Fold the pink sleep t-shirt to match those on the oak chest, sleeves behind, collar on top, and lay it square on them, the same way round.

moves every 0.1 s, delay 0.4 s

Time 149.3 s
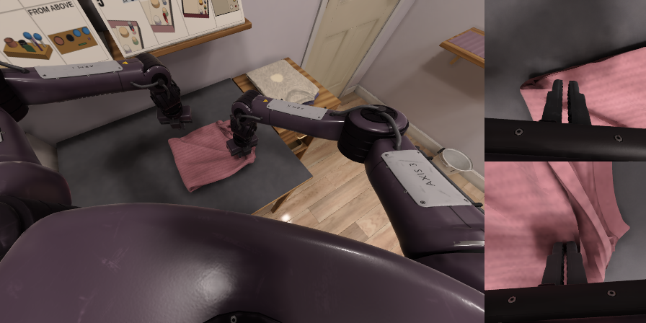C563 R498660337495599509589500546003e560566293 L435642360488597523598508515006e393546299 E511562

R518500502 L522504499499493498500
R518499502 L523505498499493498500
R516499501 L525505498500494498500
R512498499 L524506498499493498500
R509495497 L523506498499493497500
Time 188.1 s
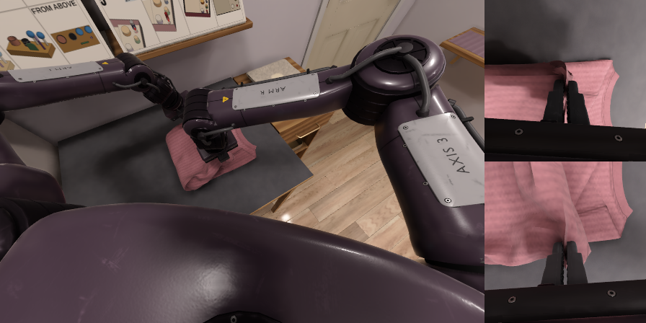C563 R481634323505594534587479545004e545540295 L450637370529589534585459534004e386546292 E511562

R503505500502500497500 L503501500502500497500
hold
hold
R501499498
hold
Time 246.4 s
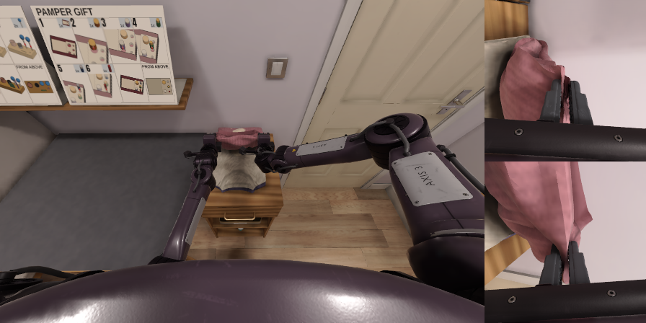C555 R519648385501535594500406535007e575565301 L465648386501535594500406535009e451624244 E500554

R500507491e499509498 L500506491
R500504494e500507498 L500504493
R500502496
L500500498
hold
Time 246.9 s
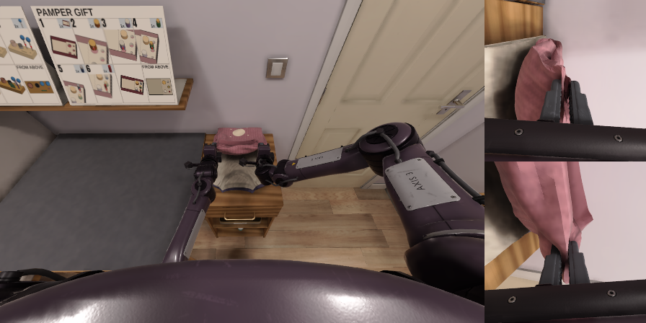C555 R519655378501534594501406534007e574570300 L465655378501534594500406534009e450625237 E500554

hold
hold
hold
hold
R499498500
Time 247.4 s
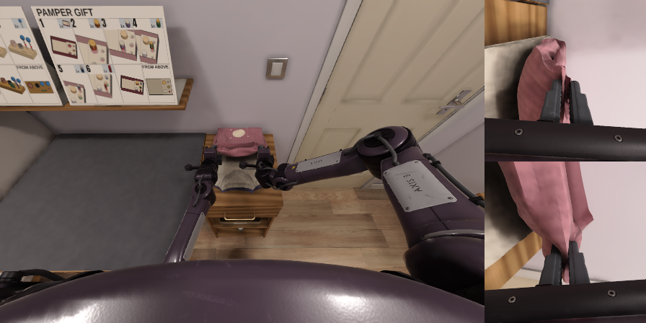C555 R519656376500534594501406534007e574571299 L465656377501534594500406534009e450625236 E500554

hold
R500499499
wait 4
L499499499
R500500498 L499500498
R500502496 L499502496501500500500
R499505492e500510497 L500504494
R499507489501500499500e501514495 L500507491
R501509488e500515495 L500509488
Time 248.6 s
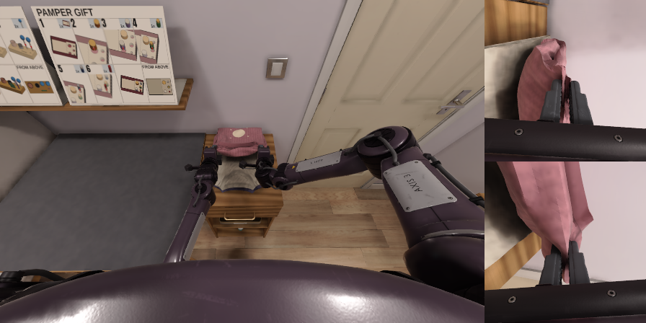C555 R519656377500534594501406534007e574571299 L465656377501534594500406534009e450625236 E500554

R501510487e499515495 L500509487
R500510486501500500500e498515495 L499510487501500500500
R500511486501500500500e497515495 L499511487
R499511486501500500500e497516494 L500511486501500500500
R499510486e497516494 L500510486
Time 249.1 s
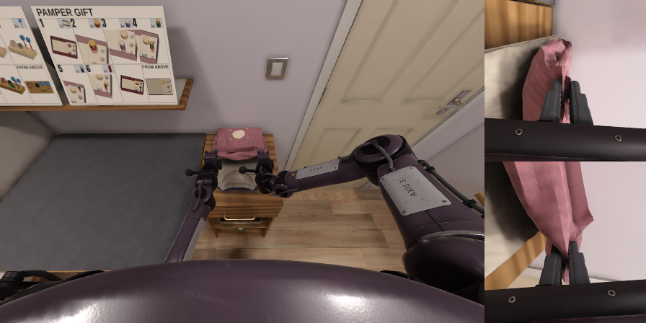C555 R519661372501534594500406534007e575577297 L465661372501534594500406534009e450625232 E500554

R500510486502500500500e497516493 L500510486501499499500
R500510486e497516493 L500510486
R499510486e498515492 L500510486501500500500
R499509486e498515491 L499510486
R499509486501500500500e497515491 L499509486501500500500
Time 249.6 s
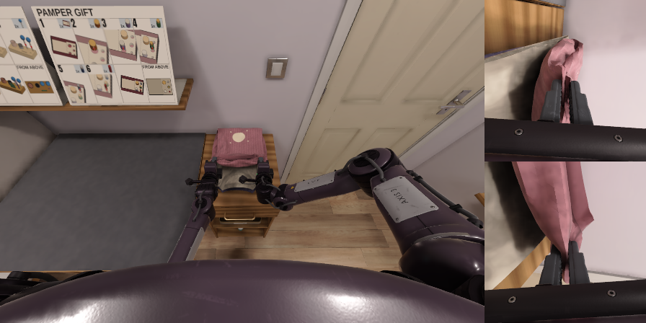C555 R519667365501532595500405532007e574585294 L465667365501532595500405532009e449625227 E500554

R500508487e496513493 L499509487
R500507489e497510494 L500507490501500500500
R500505492501500500500e498509494 L500505492
R500502495e499507496 L500502494
R500500497 L499500497
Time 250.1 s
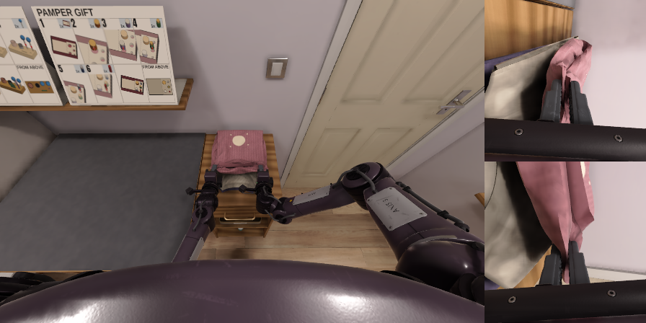C555 R519673358501531595500405531007e572592290 L465673358501531595500405531009e449625222 E500554

hold
hold
hold
hold
hold
